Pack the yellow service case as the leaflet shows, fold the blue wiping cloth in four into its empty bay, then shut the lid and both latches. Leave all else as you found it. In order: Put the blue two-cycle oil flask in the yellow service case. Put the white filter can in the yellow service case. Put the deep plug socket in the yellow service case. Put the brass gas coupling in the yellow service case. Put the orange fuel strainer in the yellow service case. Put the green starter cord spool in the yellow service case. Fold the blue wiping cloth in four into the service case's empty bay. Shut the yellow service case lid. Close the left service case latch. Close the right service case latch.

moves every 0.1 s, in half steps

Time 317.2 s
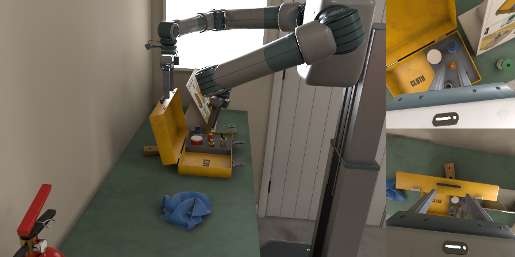C523 R479618616501600500513500599095e531544680 L524662632477597511542500591032e520582544

R601524568500508500500 L490452399500446492503e474502424
R604546578499510498500 L484484370499430490500e481526399
R604554578501510498496 L482498356499424488500
R604556580501510498500 L483502351498422486500
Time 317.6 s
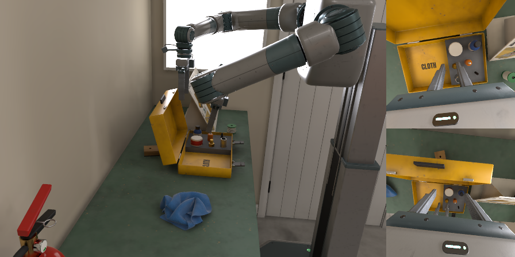C523 R495624629501600500518500598091e542547695 L522659612480598503506498600035e516583530

R604554580502510499500e587518585 L485504351498422486500
R605556582500510500500 L485504351499420488500
R605556582499510498496 L484502353501420487500
R603556582499510498500 L480502354502420491500
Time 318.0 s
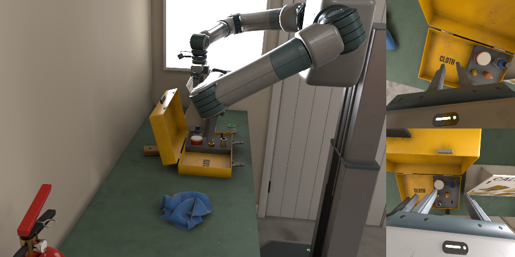C523 R511634642501600500523500597087e557550709 L519659589488599496463499593035e516588510

R603554582499508498500 L476500355504420493500e523524361
R602554580500508500500 L474500358507420494500
R602554580500510500496 L474500358507420494500
R604556580500510500500 L474500358507420494500
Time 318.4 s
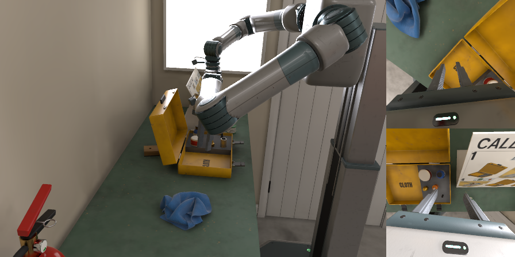C523 R529644657501600499529500596083e579553722 L514659564494600496422498563035e522592482

R603556582502510499500 L473500358507420494500
R603556582502510499500 L471498359507420494500
R603556582502510499496 L471500361507420494500
R602558580500510500500 L473500367507424496500
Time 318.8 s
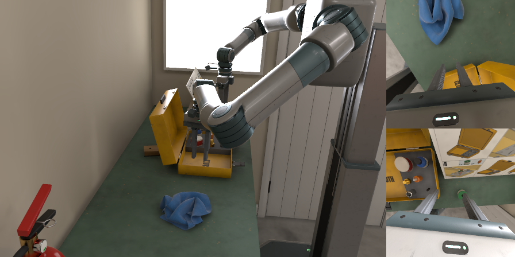C523 R543652669501600500534500594079e593553727 L510659544499600498404499529035e528591465

R599562577500508500500 L476500380505432497500
R581574563500508500500 L484498415503452497500
R560588548e532510504
R534596528e497524495
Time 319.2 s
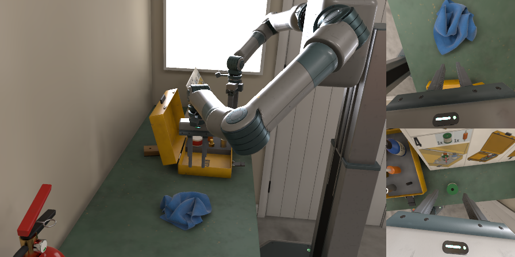C523 R557667680501600500537500593079e606553730 L507659531500600500400500503035e535589451

R516592512 L498500494
R507566502
hold
hold
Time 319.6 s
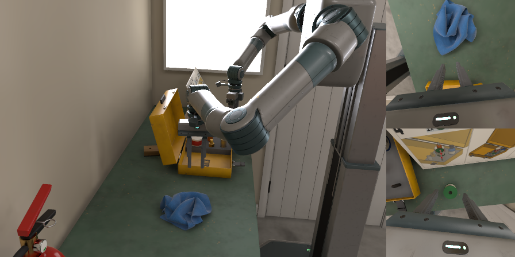C523 R557675680501600500537500593079e604557729 L507659531500600500400500503035e535589451

hold
hold
hold
hold
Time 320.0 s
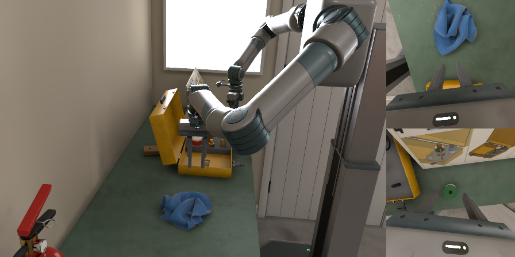C523 R557675680501600500537500593079e604557729 L507659531500600500400500503035e535589451

hold
L502500499
R502498499
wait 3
R498514499500500500486
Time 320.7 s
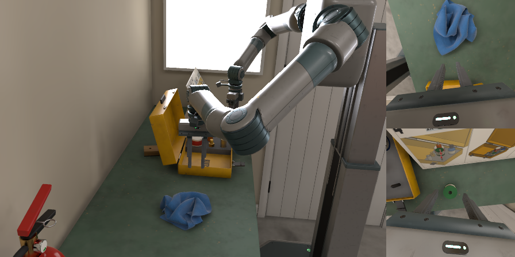C523 R557675680501600500537500593079e604557729 L507660531500600500400500503035e535589451

R495532497500500500485
R495546497
R499550498
R501550498
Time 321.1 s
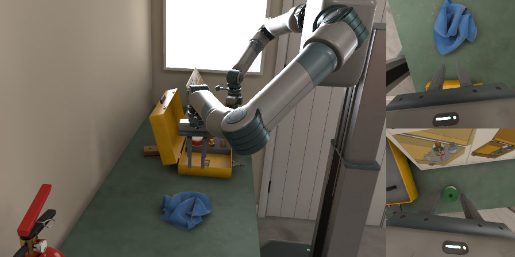C523 R556682680501600500537500593064e601560728 L507660531500600500400500503035e535589451

R502546499
R501534498 L502498499
R501518498501500502497
R501506498501500502497
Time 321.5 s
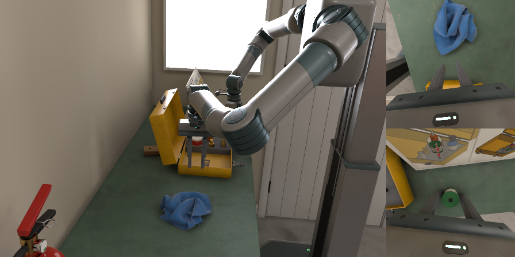C523 R556688680501600500537500593061e600564726 L507660531500600500400500503035e535589451

R501500498501500502482
hold
hold
hold
R500474500500500500494 L471500493500472500500
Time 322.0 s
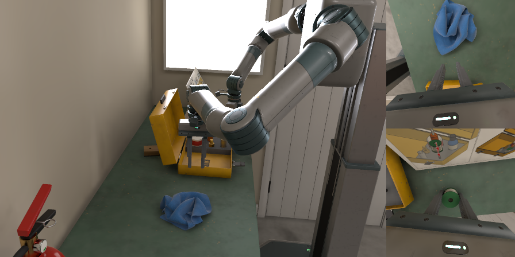C523 R556688680501600500537500593047e600564726 L507660531500600500400500503035e535589451

R500446500 L443500486499444502500
R500412500 L416502481499422502500
R501390496 L407502479499414502500
R495380483e521446517 L405500478499410502500
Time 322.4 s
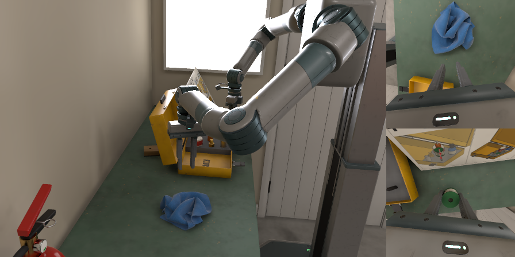C523 R556677680500600500538500593047e604558728 L496660529500600499405500468035e534590454

R489384466e502460508 L405500478499410502500
R476414434e466486497 L405500478497410503500
R465446406e428518480 L404502480497410503500
R457476385e400540467 L403502478497410503500
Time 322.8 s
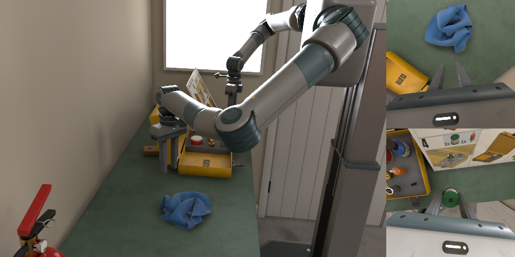C523 R553662672500600500537500593047e601554729 L480660526500600498432498426035e531591459

R452490376e384550454 L403502478497410503500
R451496372 L405502478497410505500
R452498374 L406500480497410505500
R457510387 L407500479497412505500
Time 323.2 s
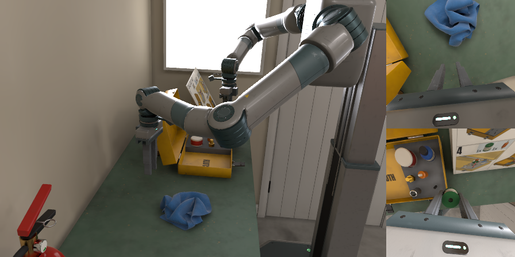C523 R545661652501600500537500593047e583563721 L464661523501600496477497403035e527591468

R465526408 L412500480499416502500
R478546440 L438500485499440502500
R489558466e468538467
R498546486
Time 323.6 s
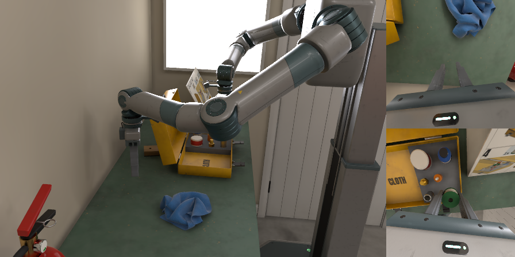C523 R540667641501600500537500593047e572571713 L453661521502600496514496401035e522590475

R503526495
hold
hold
hold
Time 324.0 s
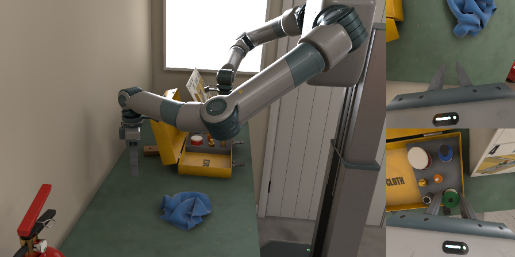C523 R540671640501600500538500593047e572572712 L453661520501600496515496401035e523590475

hold
R502500499
R502504499
R502510499
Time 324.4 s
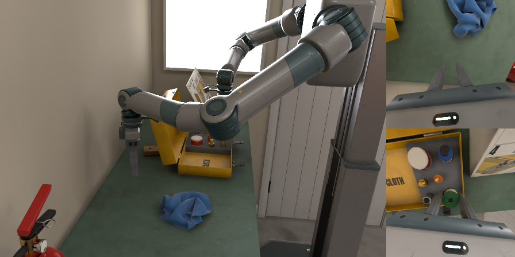C523 R540671640501600500537500593047e572572712 L452661520501600496515496401035e523590475

R502512499
R502514499
R502514499
R502514499
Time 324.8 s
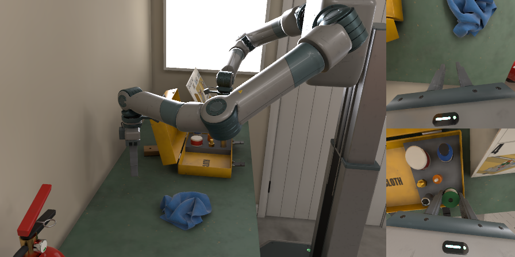C523 R540674640501600500537500593047e572573712 L452661520501600496515495401035e523590475

R504514499
R504512499
R504512499
R501512498
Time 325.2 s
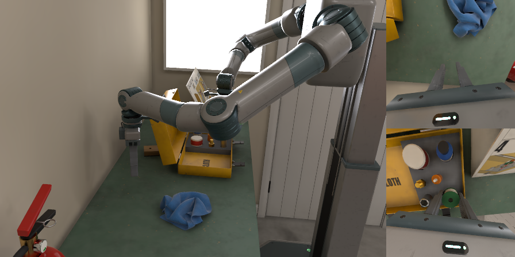C523 R540676640501600500537500593047e572575711 L452661520501600496515496401035e523590475

R499514498
R500514500
R502514499
R502514499
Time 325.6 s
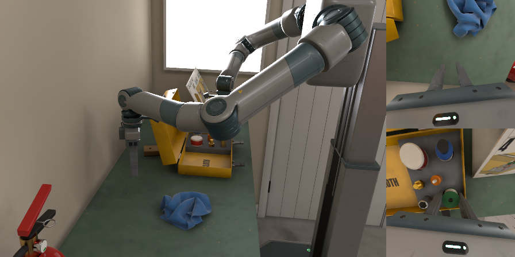C523 R540679640501600500538500593047e572576710 L452661520501600496515495401035e523590475

R502514499
R502512499
R501508498
R502498499
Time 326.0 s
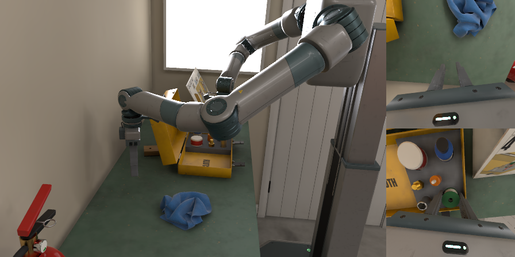C523 R540680640501600500537500593047e572577710 L453661520501600496515496401035e523590475

hold
hold
hold
hold
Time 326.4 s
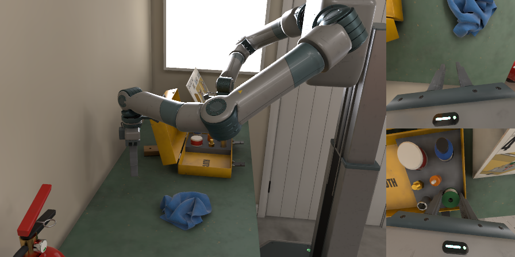C523 R540680640501600500537500593047e572577710 L452661520501600496515496401035e523590475

hold
R501498498500500500510
R501498498500500500507
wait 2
R502494499
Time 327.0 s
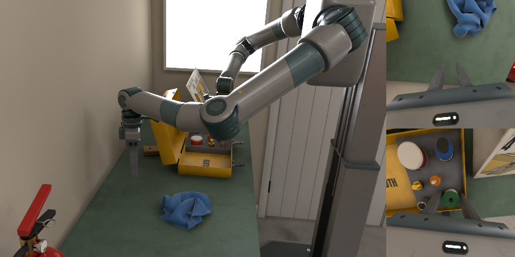C523 R540680640501600500537500593057e572577710 L452661520501600496515496401035e523590475

R502470499
R502442499
R502422499
R504420499
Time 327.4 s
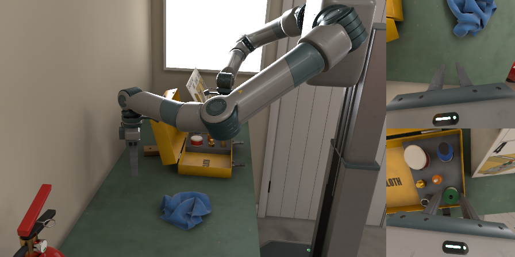C523 R540673640500600500537500593054e573574712 L452661520501600496515495401035e523590475

R504440499
hold
R502486499
hold
